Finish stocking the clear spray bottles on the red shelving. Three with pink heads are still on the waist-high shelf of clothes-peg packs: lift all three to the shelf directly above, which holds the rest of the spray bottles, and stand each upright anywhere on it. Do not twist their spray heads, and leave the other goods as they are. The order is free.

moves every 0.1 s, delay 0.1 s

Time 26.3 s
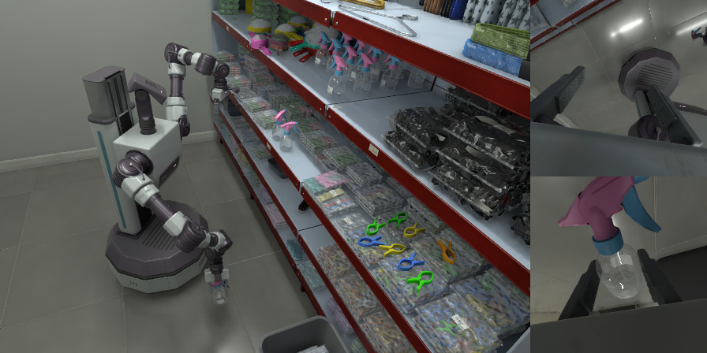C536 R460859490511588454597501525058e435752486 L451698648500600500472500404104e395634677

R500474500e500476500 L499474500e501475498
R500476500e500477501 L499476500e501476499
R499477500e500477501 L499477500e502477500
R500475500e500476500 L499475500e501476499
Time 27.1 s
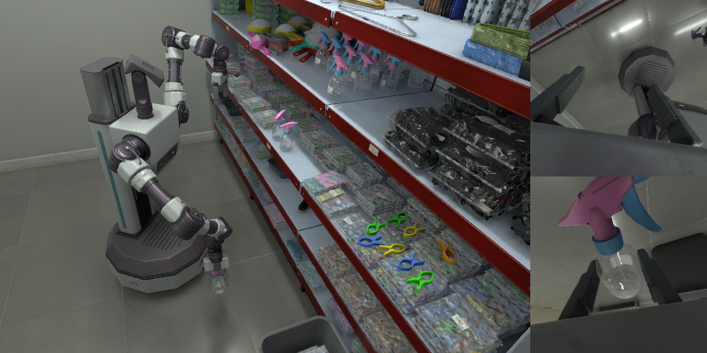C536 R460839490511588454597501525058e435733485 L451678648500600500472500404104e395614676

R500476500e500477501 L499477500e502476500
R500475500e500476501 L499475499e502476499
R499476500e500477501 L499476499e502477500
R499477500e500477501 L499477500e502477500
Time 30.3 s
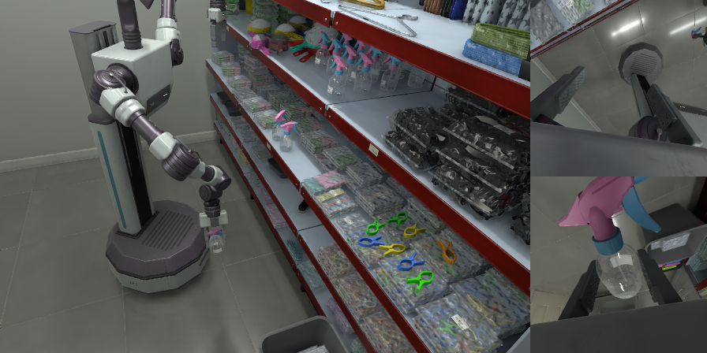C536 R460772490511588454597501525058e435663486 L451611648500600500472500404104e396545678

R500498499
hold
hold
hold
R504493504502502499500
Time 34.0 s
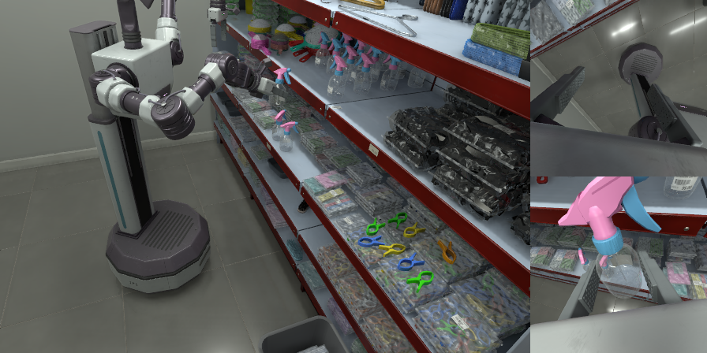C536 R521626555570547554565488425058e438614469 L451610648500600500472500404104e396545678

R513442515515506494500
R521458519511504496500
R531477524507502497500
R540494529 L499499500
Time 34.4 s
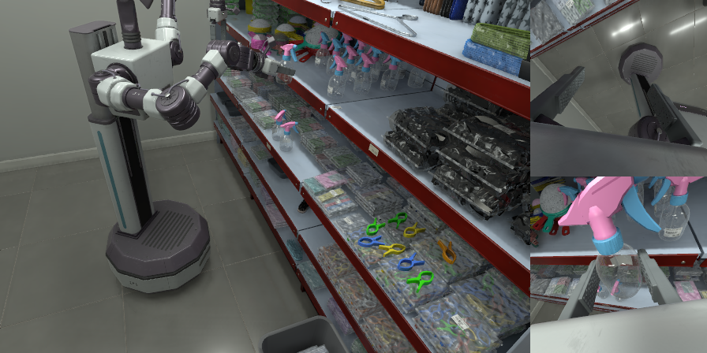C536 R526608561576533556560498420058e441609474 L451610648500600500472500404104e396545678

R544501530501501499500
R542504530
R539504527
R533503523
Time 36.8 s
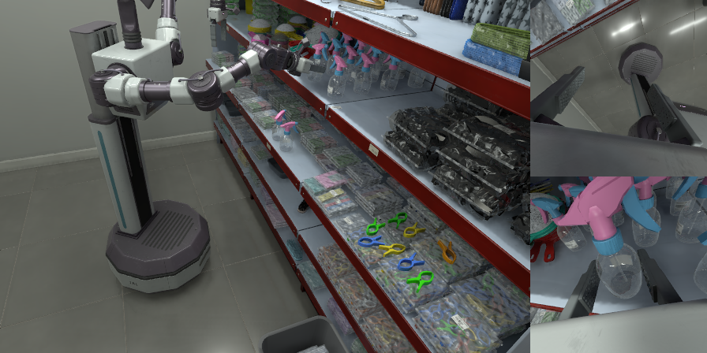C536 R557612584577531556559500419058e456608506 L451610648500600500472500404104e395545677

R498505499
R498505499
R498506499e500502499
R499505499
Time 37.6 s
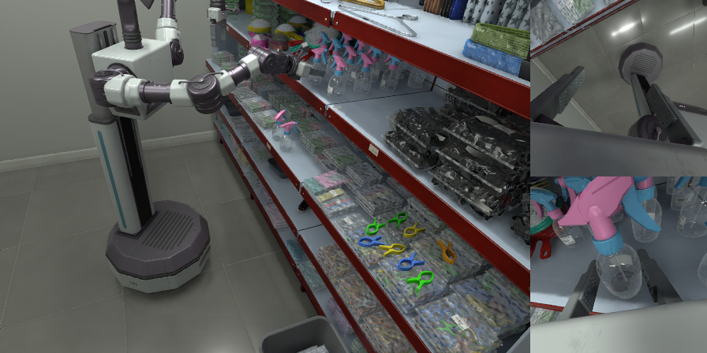C536 R557616584577531556559500419058e455611505 L451610648500600500472500404104e395545677

hold
hold
hold
hold
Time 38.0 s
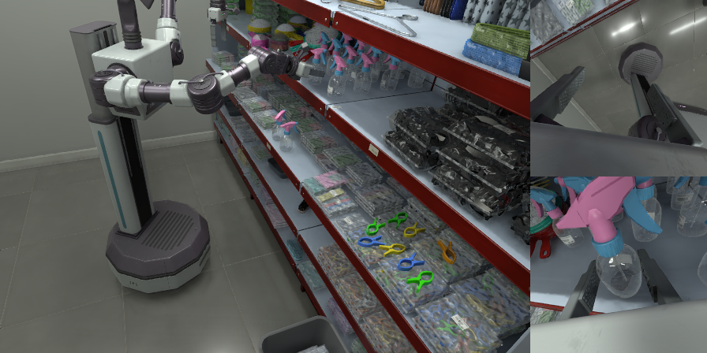C536 R557616584577531556559500419058e456610505 L452610648500600500472500404104e395545677

R498498499
R498498499500500500529
hold
hold
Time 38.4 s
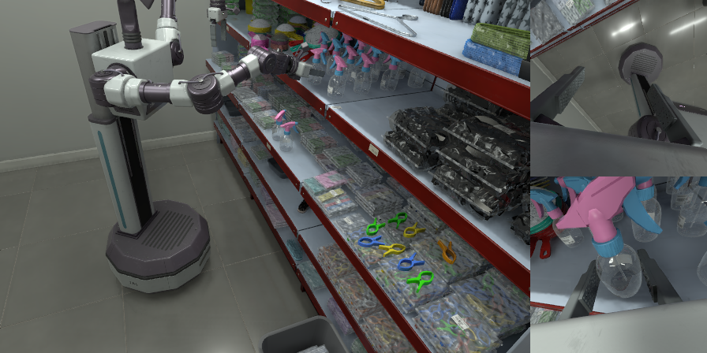C536 R557616584577531556559500419058e455610505 L451610648500600500472500404104e395545677

hold
hold
hold
R497499499
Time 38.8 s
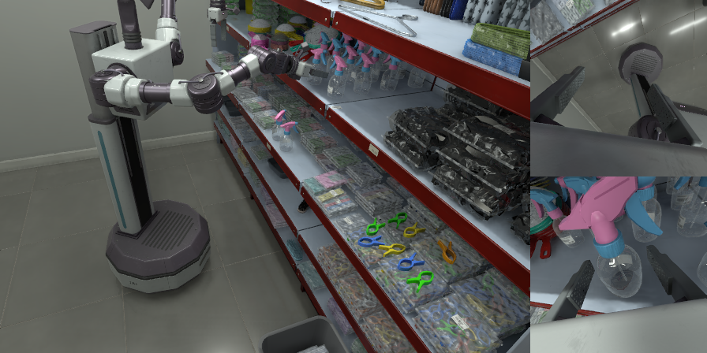C536 R557616584577531556559500419087e455610505 L451610648500600500472500404104e395545677

R493499496
R486498491
R477496484
R469495480
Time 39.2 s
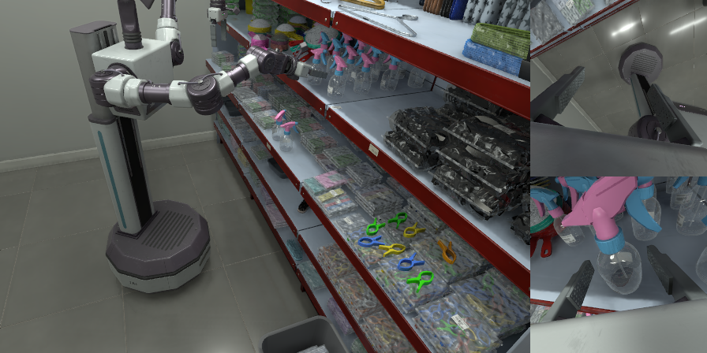C536 R556616583577531556559500419087e455611503 L451610648500600500472500404104e395545677

R459494476501501499500
R451497476501503500500
R446505479500505500500e481507462
R449516485500507500500
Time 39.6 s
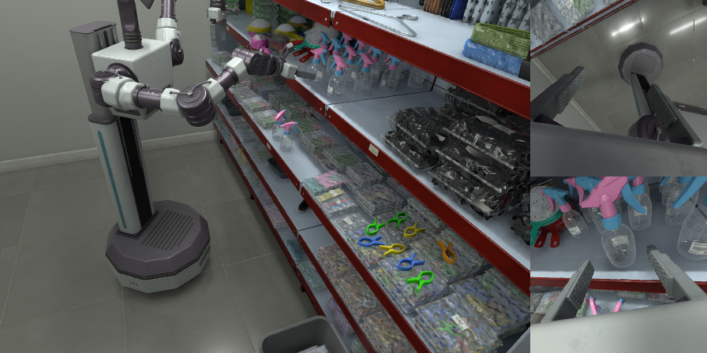C536 R541614573578530555558500418087e450614488 L451610648500600500472500404104e395545677

R460535492500508500500
R472550499500507501500
R482559504500504501500
R485561506e491546496
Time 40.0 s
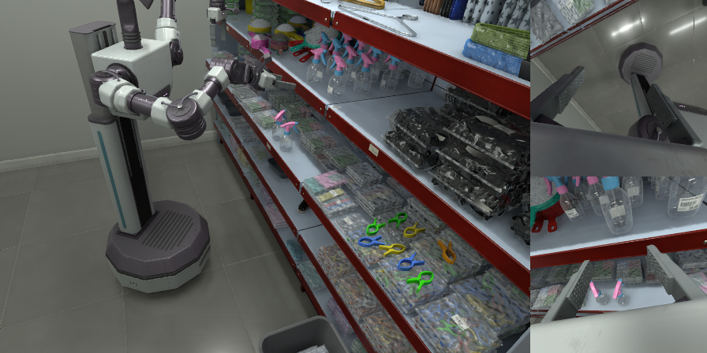C536 R525625569583530547549500413087e445622479 L451610648500600500472500404104e395545677

R485560506e488548496
R484560507e485550498
R484560507e482554500
R485559507e480551502
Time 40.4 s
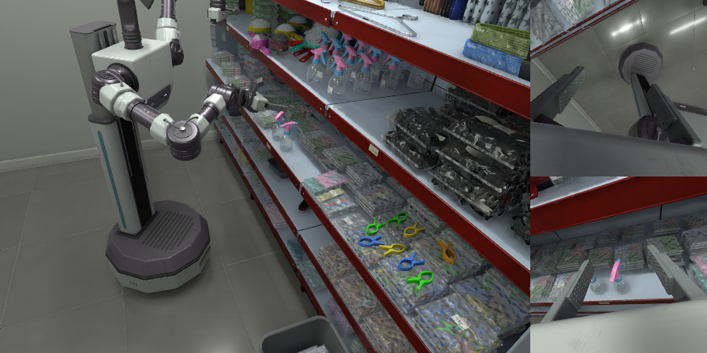C536 R521646571583531546548500412087e441640478 L451610648500600500472500404104e395545677

R486560506e478550504
R486559506500501499500e477548507
R487557506e478544511
R490552507500501499500e482537513
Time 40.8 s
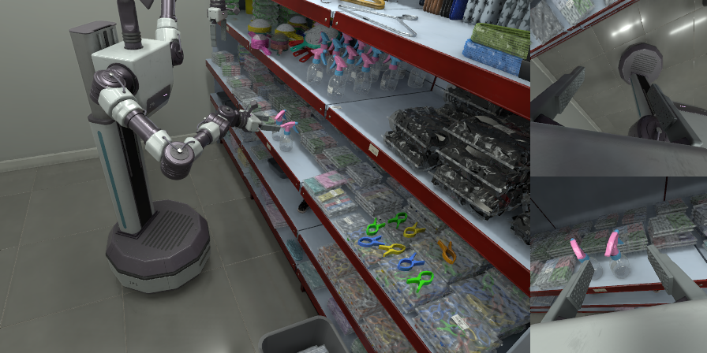C536 R515670574583531546548500412087e433659479 L451610648500600500472500404104e395545677

R495543506500501499500e487529513
R498536505e491522513
R501524504500501500500
R502516504
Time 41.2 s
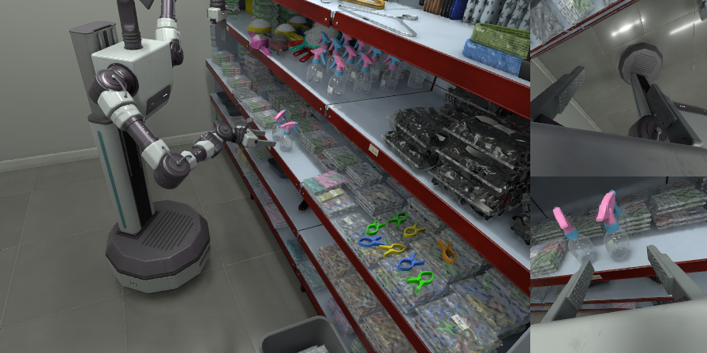C536 R512691576584531544547499412087e427672483 L451610648500600500472500404104e395545677

hold
R500502500
hold
hold
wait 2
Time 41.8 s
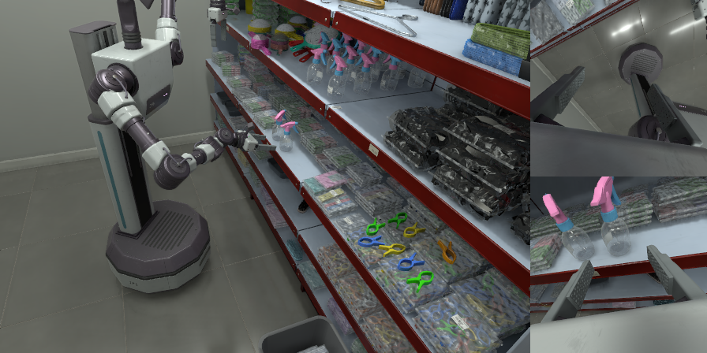C536 R513696577584531544546500411087e426674486 L451610648500600500472500404104e395545677

R499499501
R500499501
hold
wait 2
R507500504
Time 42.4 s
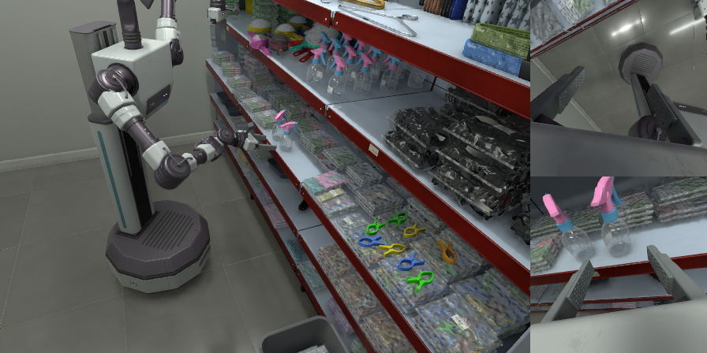C536 R513696578584531544546500411087e426674486 L451610648500600500472500404104e395545677

R517502508
R527504513
R532505515
R532505516
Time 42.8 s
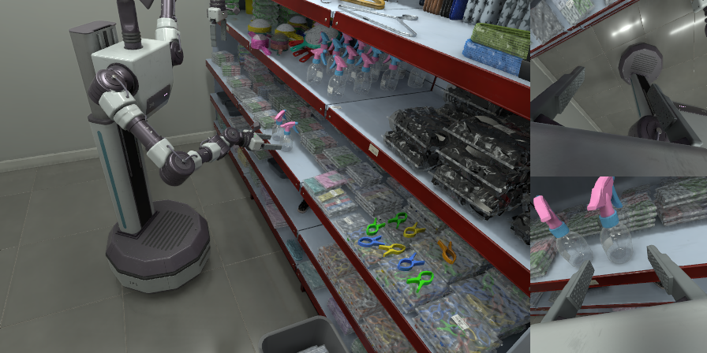C536 R521697582584531544546500411087e430674491 L451610648500600500472500404104e395545677

R529504514e518494526
R524503512e516494522
R519501509e512494518
R513502506e508497514
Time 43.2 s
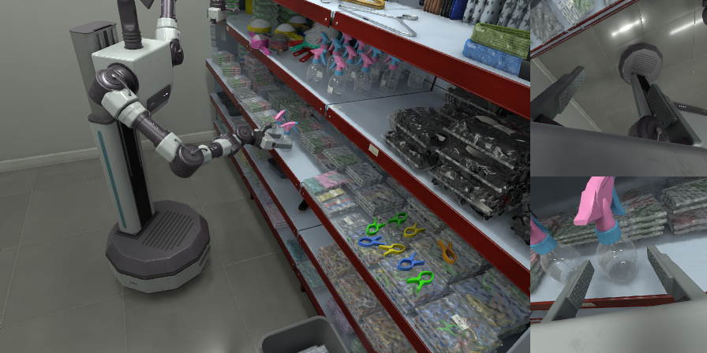C536 R532699588584531544546499411087e436672501 L451610648500600500472500404104e395545677

R509500503
hold
R501498500
hold
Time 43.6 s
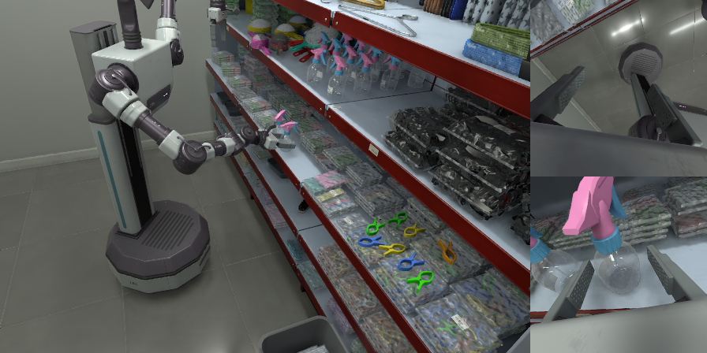C536 R535700589584531544546500411087e438671505 L451610648500600500472500404104e395545677

hold
hold
R498499500500500500467
hold
hold
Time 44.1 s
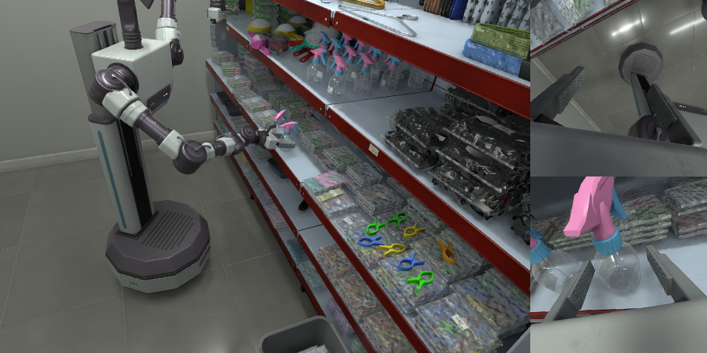C536 R535699589584531544546500411085e438671505 L451610648500600500472500404104e395545677

R499499499
hold
hold
hold
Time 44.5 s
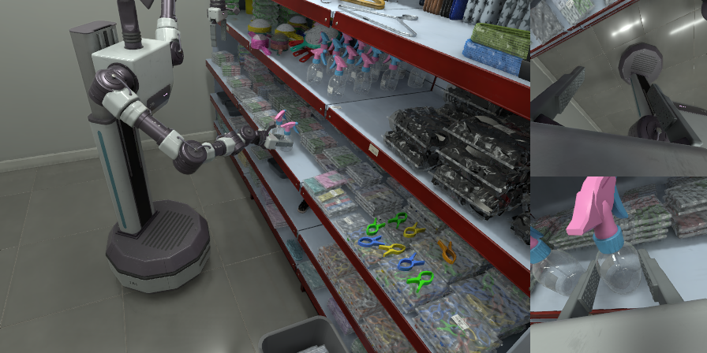C536 R535699589584531544546500411059e438671505 L451610648500600500472500404104e395545677

R499499499501500500495
R499493499
R498483499500500499500
R494468499
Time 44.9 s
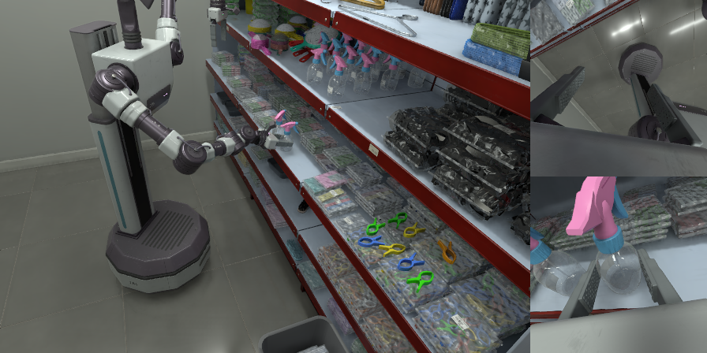C536 R535698589584531544546500411058e438671505 L451610648500600500472500404104e395545677

R487456497500499500500e505484482
R480448495500497500500e504480476
R475443494500496500500e503478474
R473442495500496500500e504476476
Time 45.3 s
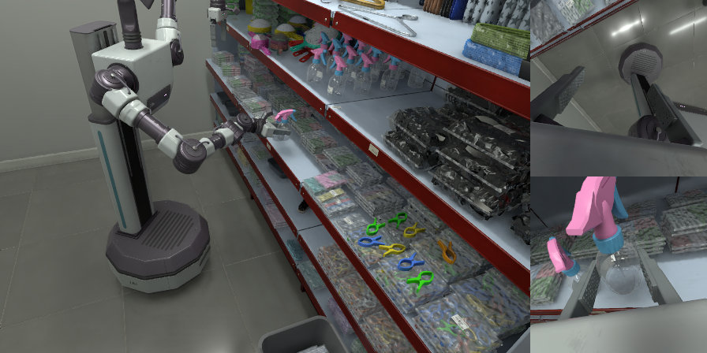C536 R530681588583531546548499412058e440666498 L451610648500600500472500404104e395545677

R473441496500496500500e507472481
R476440497500496500500e510468485
R479438500500495500500e513462491
R484438502e518455497
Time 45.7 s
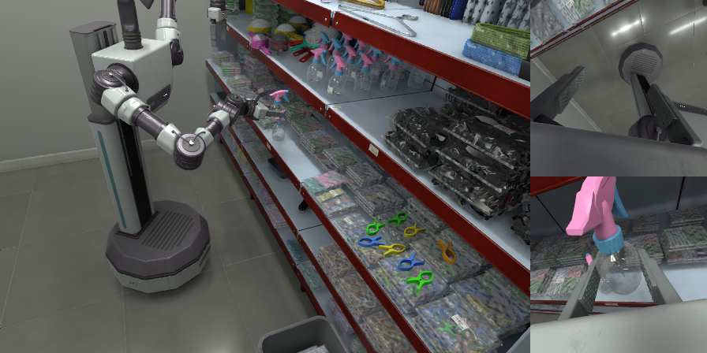C536 R521659586581530550553500415058e442655490 L451610648500600500472500404104e395545677

R488436505500497501500
R491437507
R493435508
R496437509e516441515
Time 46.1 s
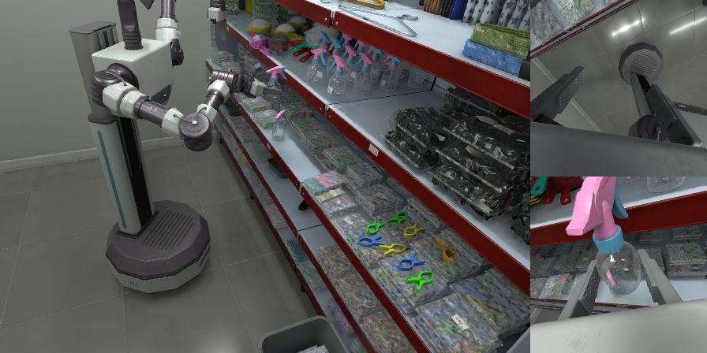C536 R516635588579531553556500417058e449637491 L451610648500600500472500404104e395545677

R499436510e512441518
R508443515e510449523
R521455523e509463530
R535472528500501499500
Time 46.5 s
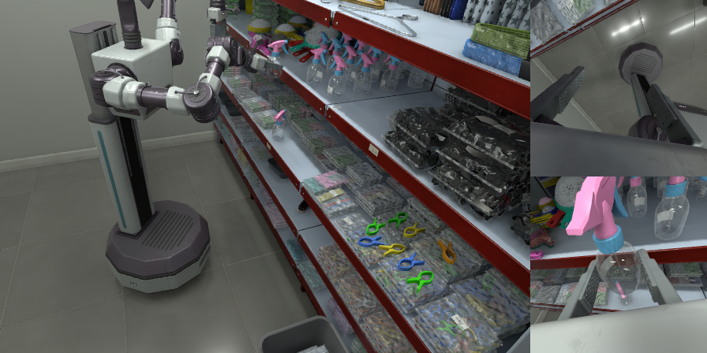C536 R518612593579531553556500417058e454615498 L451610648500600500472500404104e395545677

R542489529
R543500526
R540504523
R533506519500501499500
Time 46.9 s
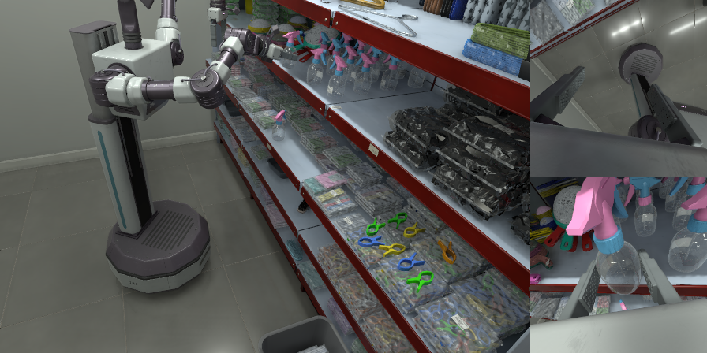C536 R534608605579531552555500417058e457609512 L452610648500600500472500404104e395545677

R528508516
R520511512
R514514508
R507515504
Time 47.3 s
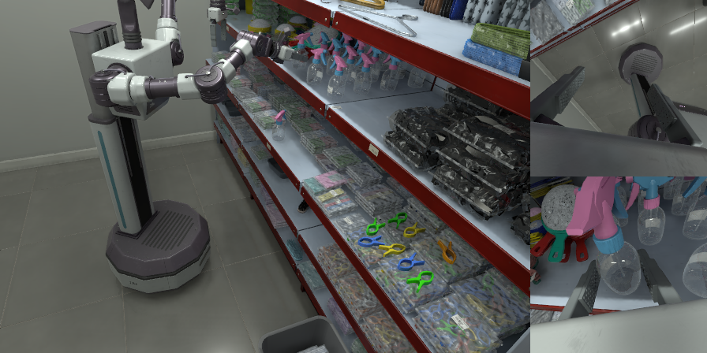C536 R544611612580531552554499416058e458610522 L451610648500600500472500404104e395545677

R503512500
R500507499
hold
hold
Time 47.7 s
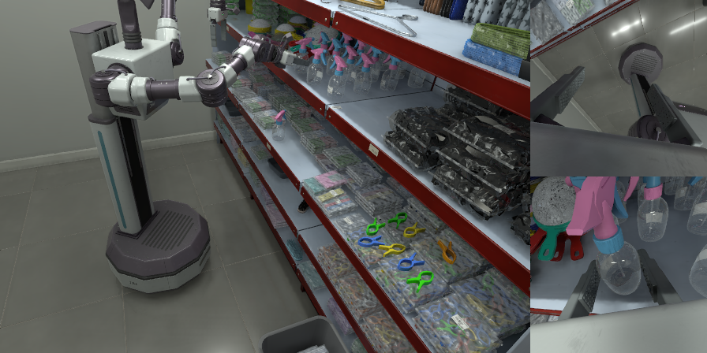C536 R546616613580531552554499416058e458613524 L451610648500600500472500404104e395545677

hold
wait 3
R497499498
hold
hold
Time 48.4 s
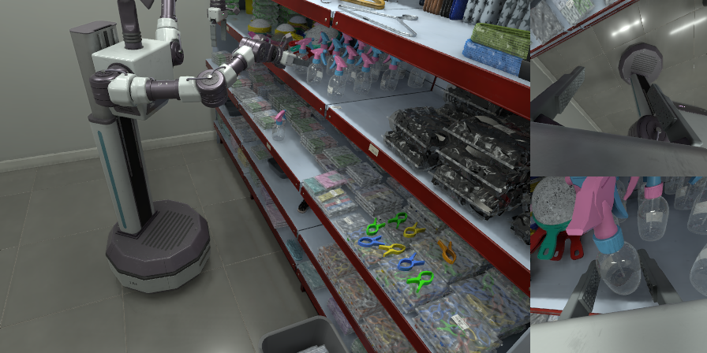C536 R545616613580531551554499416058e458613523 L451610648500600500472500404104e395545677

hold
R499499500500500500529
hold
R498498499
hold
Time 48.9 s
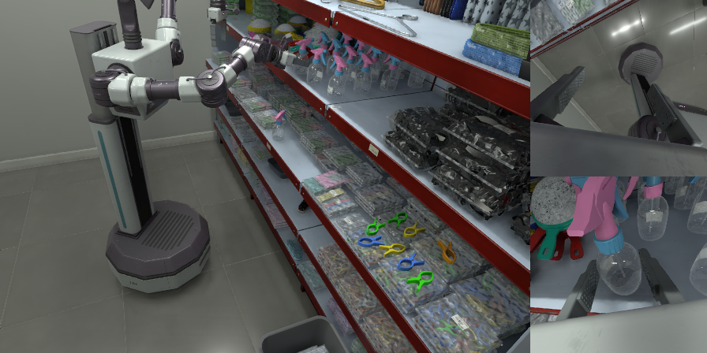C536 R545616613580531551554499416065e458613523 L451610648500600500472500404104e395545677

hold
hold
R498499499
R493499496e500498495
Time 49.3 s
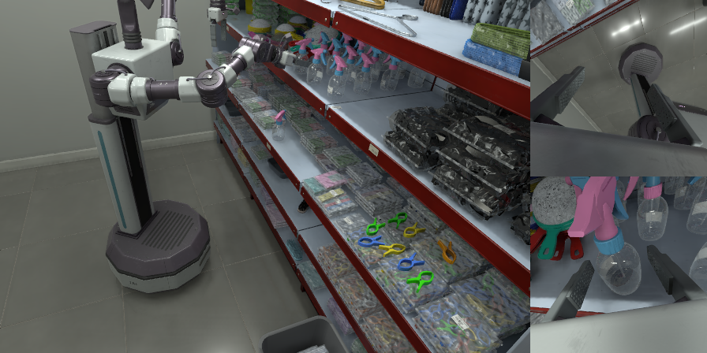C536 R545616612580531551554499416087e458613523 L451610648500600500472500404104e395545677

R487498493
R478496487
R470496483
R460495479501501500500
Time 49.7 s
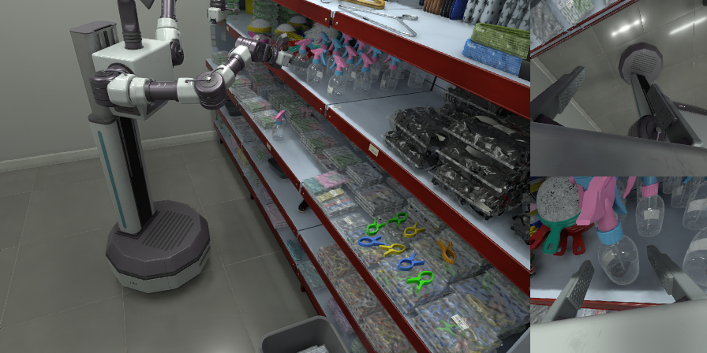C536 R541615610580531551554499416087e458613519 L451610648500600500472500404104e395545677

R452496478501502500500
R448504480500504500500e495502478
R450516483499506500500
R461533489499506500500
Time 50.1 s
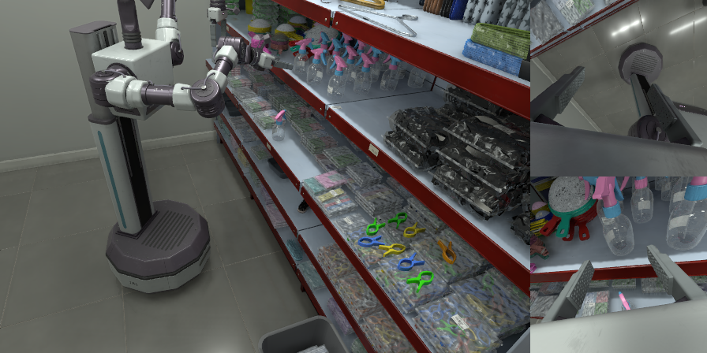C536 R522616600582530549551500414087e457615509 L451610648500600500472500404104e395545677

R473548494500504501500
R483559496500503501500
R486561497e492548488
R486561499500500500500e488547483
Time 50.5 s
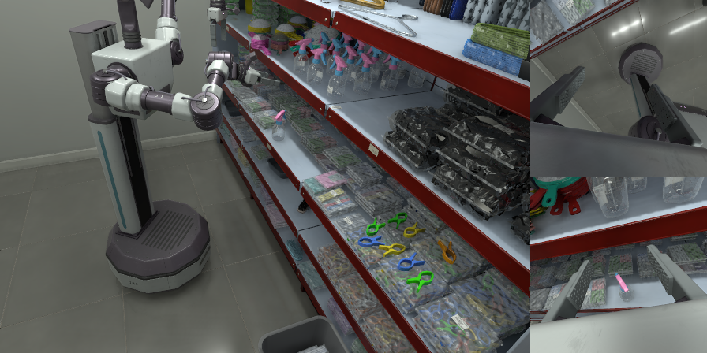C536 R513634598584531544546500411087e456626506 L451610648500600500472500404104e396545678

R486560500e485541480
R486558500e485532480
R487559500e488519483
R488559500e493511491
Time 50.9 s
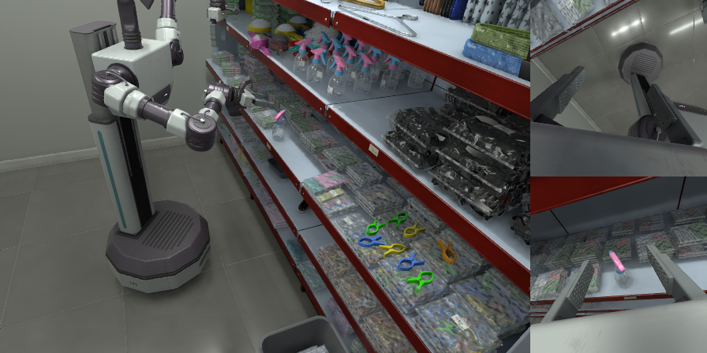C536 R509655598584531544546499411087e451642499 L451610648500600500472500404104e395545677

R490559500e497510501
R492555502501499499500e499514510
R495551505e499518515
R498543506
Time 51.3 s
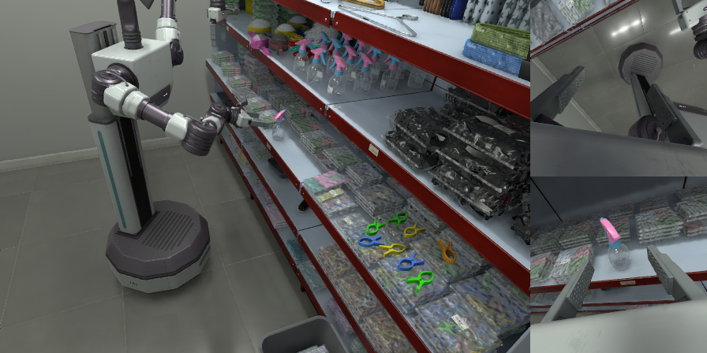C536 R505681598584531545547500412087e449647498 L451610648500600500472500404104e395545677

R499535508
R500524506500500500500
R500517505
R499508502
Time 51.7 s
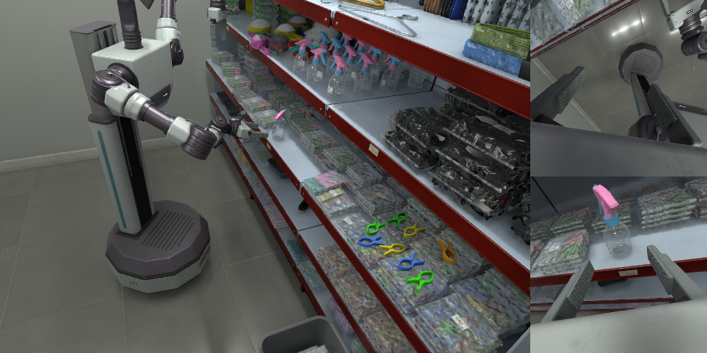C536 R505694601584531545547499412087e448654504 L451610648500600500472500404104e395545677

hold
hold
hold
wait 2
R508501503
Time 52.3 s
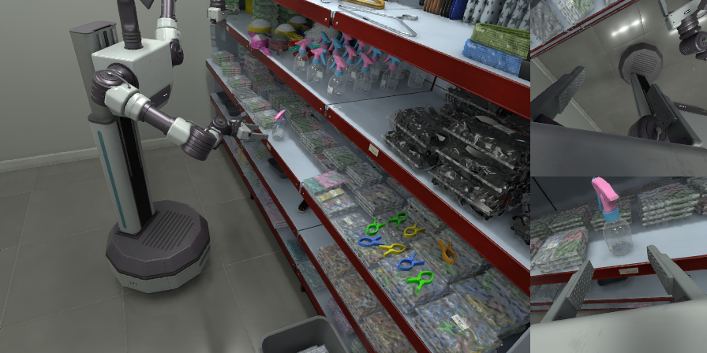C536 R505696601584531545547500412087e447656505 L451610648500600500472500404104e395545677

R518503508e503499509
R528504513e505500517
R532504515e505501520
R531504516e504502522
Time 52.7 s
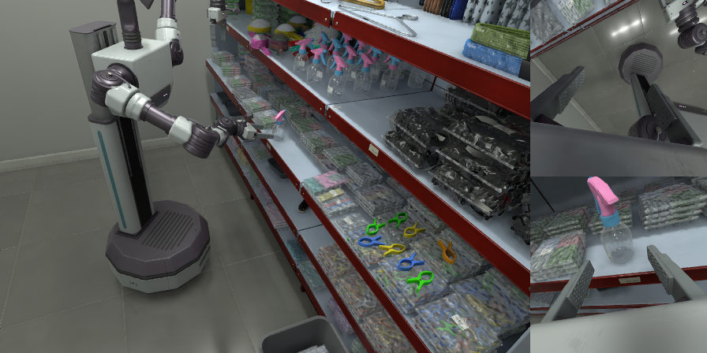C536 R513697605584531545547500412087e448656509 L451610648500600500472500404104e395545677

R528504514
R523503511
R519502509
R513500507
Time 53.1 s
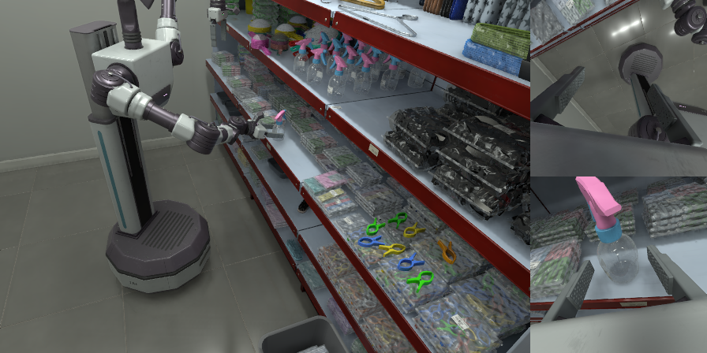C536 R523699611584531545547499412087e449657517 L451610648500600500472500404104e395545677

R508500504
R503500501
hold
R499499500
